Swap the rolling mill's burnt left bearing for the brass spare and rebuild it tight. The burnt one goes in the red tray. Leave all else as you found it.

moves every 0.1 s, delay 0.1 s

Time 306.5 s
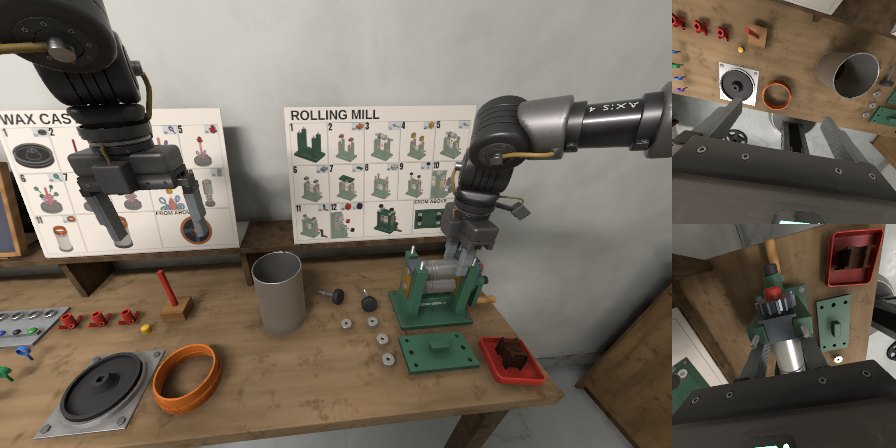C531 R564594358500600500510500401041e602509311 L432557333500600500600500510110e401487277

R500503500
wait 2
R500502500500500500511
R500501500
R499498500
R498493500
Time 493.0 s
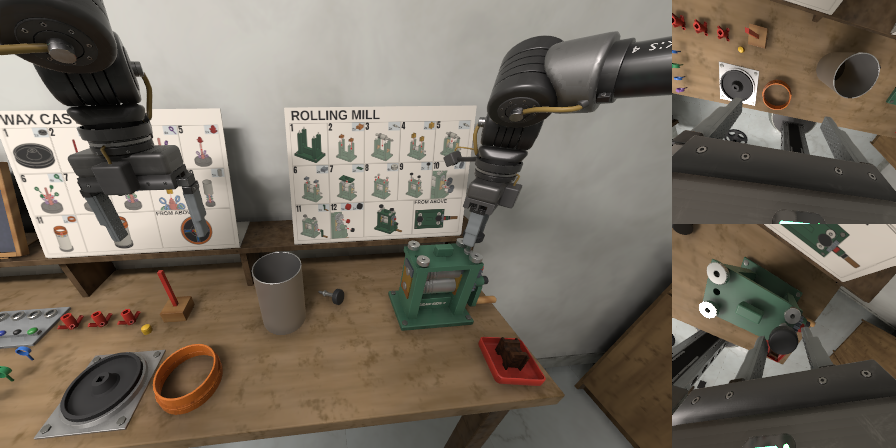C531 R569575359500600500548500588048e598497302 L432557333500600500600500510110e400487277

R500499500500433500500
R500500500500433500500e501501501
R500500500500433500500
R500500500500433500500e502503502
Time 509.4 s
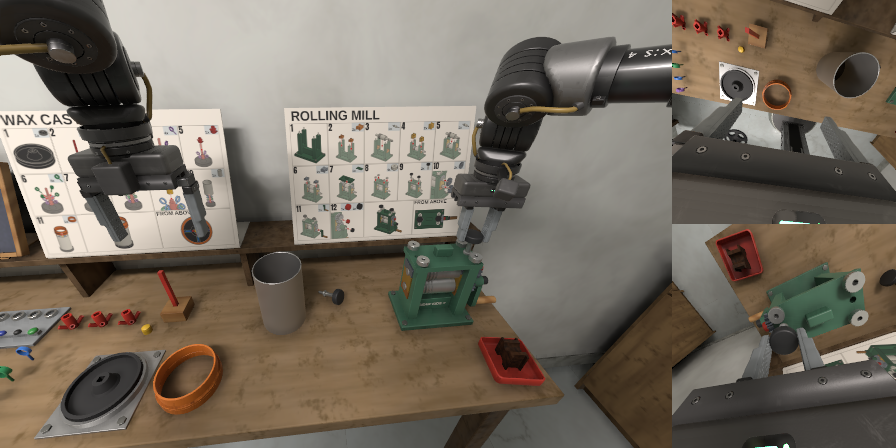C531 R569576359500600500402500520036e600500305 L432557333500600500600500510110e400487277

R501500501501567500500e500499499
R501500501500567500500
R501500501501567500500e499497498
R501500501501567500500
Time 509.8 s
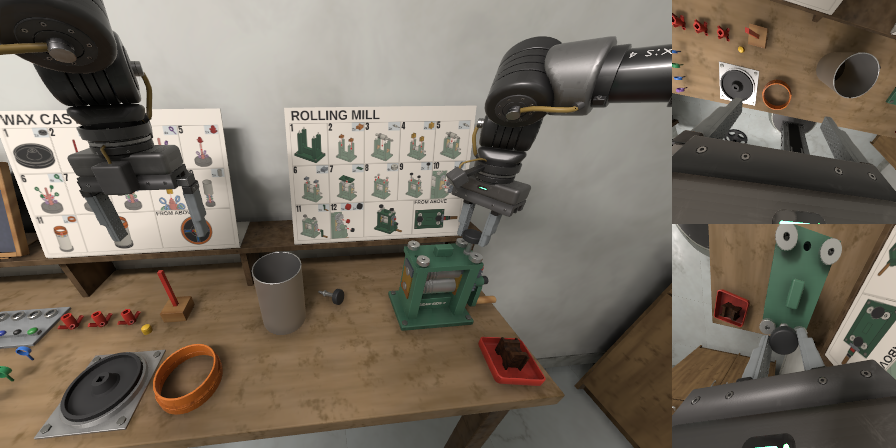C531 R569576359500600500455500589036e601501305 L432557333500600500600500510110e400487277

R501500501501566500500e499497498
R501500500500566500500e500499499
R501500500501567500500e498496498
R501500500500568500500e500500500
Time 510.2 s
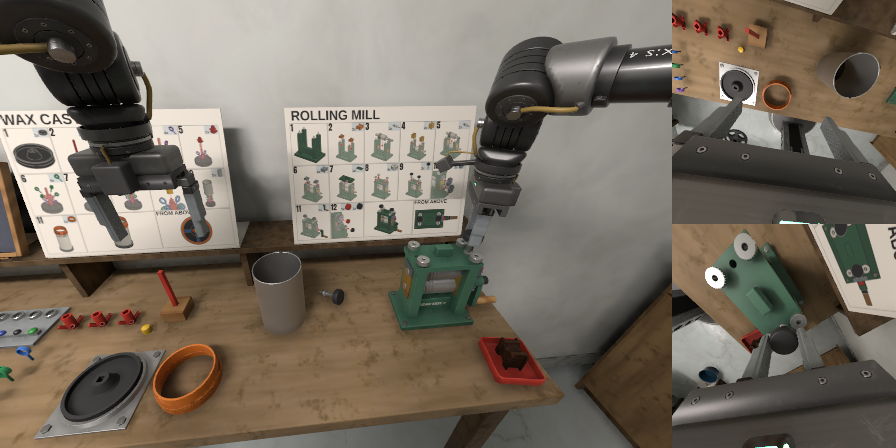C531 R569576359500600500541500591036e601500305 L432557333500600500600500510110e400487277

R501500500500569500500e500500500
R501500500500570500500e500501501
R500500501500570500500
R501500501500566500500
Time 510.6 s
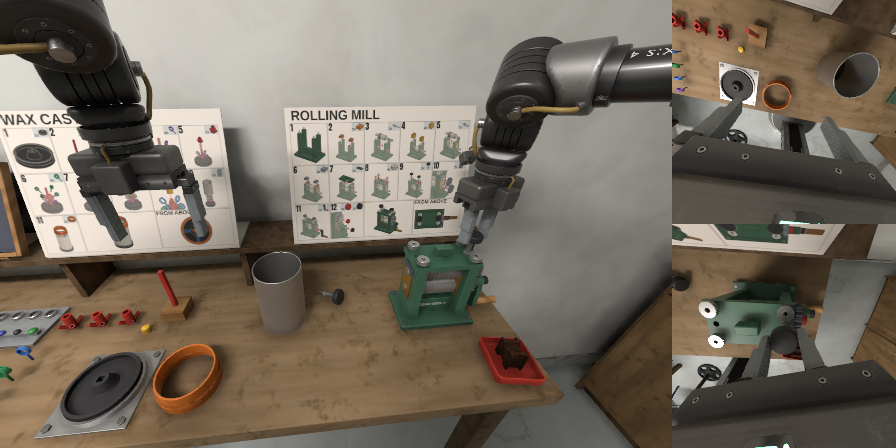C531 R569576359500600500596500527037e601500304 L432557333500600500600500510110e400487277

R501500500500545500500e503505503
R501500499500522500500
hold
hold
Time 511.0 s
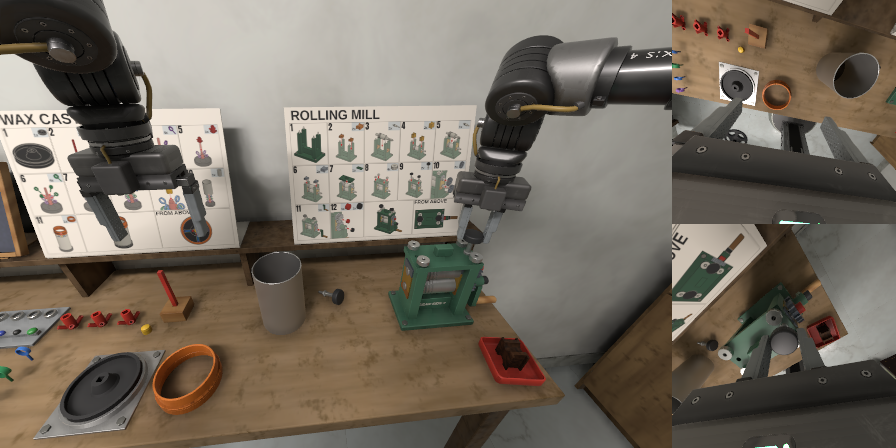C531 R569576359500600500595500468036e602502305 L432557333500600500600500510110e400487277

hold
R500500500500502500512
hold
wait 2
R500500500
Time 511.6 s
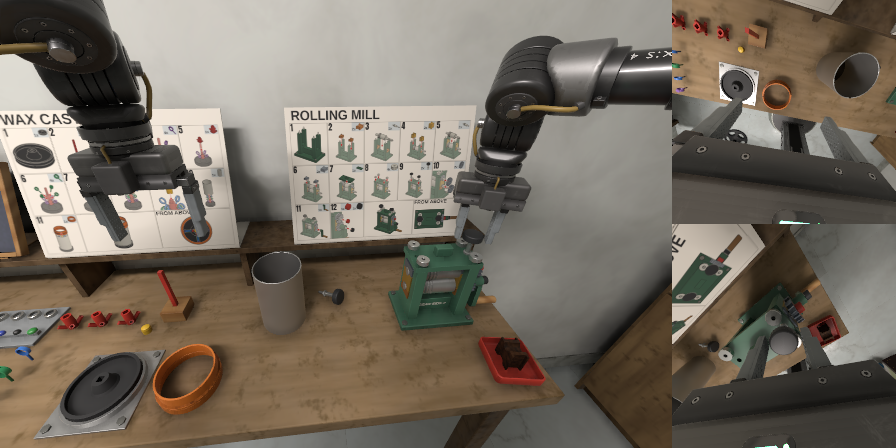C531 R569576359500600500594500466048e601502305 L432557333500600500600500510110e400487277

hold
R500498500
R500495500
R499490500
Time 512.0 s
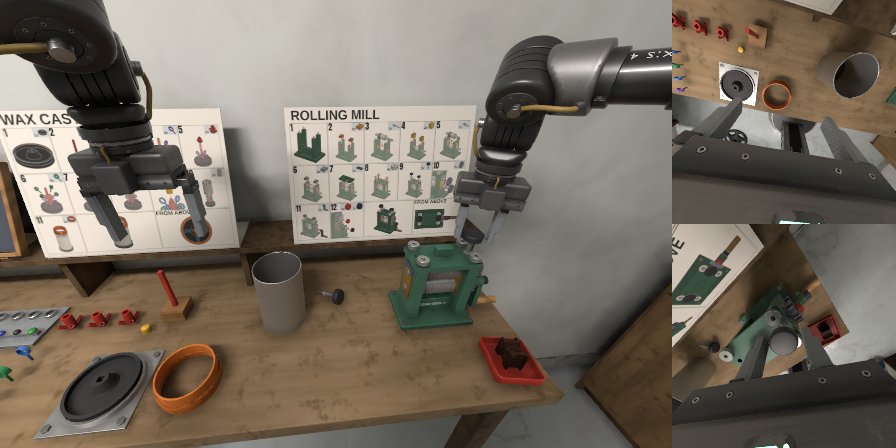C531 R569576359500600500594500465048e602502305 L432557333500600500600500510110e400487277

R499484499e490486492
R495479499500497500500e484481491
R489478500499492500500e479482494
R479483500498481500500e473487500
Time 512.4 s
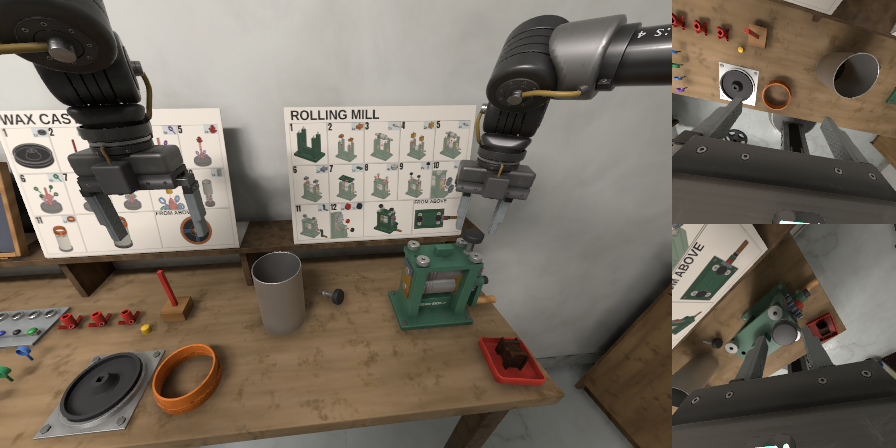C531 R568569359500600500595500468048e598497303 L432557333500600500600500510110e400487277

R470492500496466500500e467490505
R465502500494453500500e460493508
R463507500493443499500
R463510500493439498500
